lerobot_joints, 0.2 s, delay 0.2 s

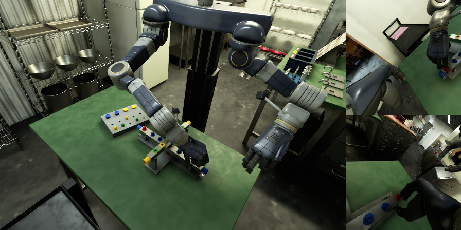R joints -8 71 -81 54 103 -62 -59, 436 195 930, -1 5 -100, -35 94 5, 24, tips 14 27 125, 24 65 124, 6 67 125, -10 40 66, -21 39 60. L joints 87 68 -67 104 80 -80 -11, 441 377 1059, 1 -1 -100, -94 35 -1, 37, tips 15 -21 125, 23 -72 125, 6 -73 125, -10 -40 66, -21 -39 60. Torso joints 625. Base. Camera 881 301 1527, -69 -33 -64, -48 88 6
{"right_j1.pos": -8.2, "right_j2.pos": 71.4, "right_j3.pos": -81.3, "right_j4.pos": 53.5, "right_j5.pos": 103.4, "right_j6.pos": -61.5, "right_j7.pos": -59.3, "right_grip.pos": 25, "right_thumb_x.pos": 14.4, "right_thumb_y.pos": 27.0, "right_thumb_z.pos": 124.7, "right_index_x.pos": 23.5, "right_index_y.pos": 65.3, "right_index_z.pos": 124.3, "right_middle_x.pos": 5.8, "right_middle_y.pos": 66.7, "right_middle_z.pos": 125.4, "right_ring_x.pos": -9.6, "right_ring_y.pos": 40.4, "right_ring_z.pos": 66.1, "right_little_x.pos": -21.0, "right_little_y.pos": 38.8, "right_little_z.pos": 59.8, "left_j1.pos": 86.9, "left_j2.pos": 68.1, "left_j3.pos": -66.6, "left_j4.pos": 103.6, "left_j5.pos": 79.9, "left_j6.pos": -79.8, "left_j7.pos": -11.2, "left_grip.pos": 38, "left_thumb_x.pos": 14.8, "left_thumb_y.pos": -20.9, "left_thumb_z.pos": 124.5, "left_index_x.pos": 23.4, "left_index_y.pos": -72.4, "left_index_z.pos": 124.9, "left_middle_x.pos": 5.8, "left_middle_y.pos": -72.9, "left_middle_z.pos": 125.1, "left_ring_x.pos": -9.9, "left_ring_y.pos": -40.1, "left_ring_z.pos": 65.7, "left_little_x.pos": -21.5, "left_little_y.pos": -38.7, "left_little_z.pos": 59.5, "t1.pos": 625.5, "forward.pos": 0.0, "left.pos": 0.0, "turn_left.pos": 0.0}

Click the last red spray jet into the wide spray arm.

{"right_j1.pos": -8.7, "right_j2.pos": 70.0, "right_j3.pos": -81.7, "right_j4.pos": 51.7, "right_j5.pos": 102.7, "right_j6.pos": -61.3, "right_j7.pos": -61.0, "right_grip.pos": 26, "right_thumb_x.pos": 14.4, "right_thumb_y.pos": 27.1, "right_thumb_z.pos": 124.7, "right_index_x.pos": 24.0, "right_index_y.pos": 68.4, "right_index_z.pos": 126.3, "right_middle_x.pos": 5.8, "right_middle_y.pos": 66.8, "right_middle_z.pos": 125.1, "right_ring_x.pos": -9.7, "right_ring_y.pos": 40.5, "right_ring_z.pos": 66.1, "right_little_x.pos": -20.8, "right_little_y.pos": 38.7, "right_little_z.pos": 59.8, "left_j1.pos": 86.4, "left_j2.pos": 68.3, "left_j3.pos": -66.6, "left_j4.pos": 103.0, "left_j5.pos": 79.9, "left_j6.pos": -79.7, "left_j7.pos": -11.3, "left_grip.pos": 38, "left_thumb_x.pos": 14.8, "left_thumb_y.pos": -20.3, "left_thumb_z.pos": 124.5, "left_index_x.pos": 23.4, "left_index_y.pos": -72.4, "left_index_z.pos": 124.9, "left_middle_x.pos": 5.7, "left_middle_y.pos": -73.0, "left_middle_z.pos": 125.1, "left_ring_x.pos": -9.9, "left_ring_y.pos": -40.0, "left_ring_z.pos": 65.4, "left_little_x.pos": -21.2, "left_little_y.pos": -38.7, "left_little_z.pos": 59.5, "t1.pos": 624.4, "forward.pos": -0.1, "left.pos": 0.0, "turn_left.pos": 0.0}
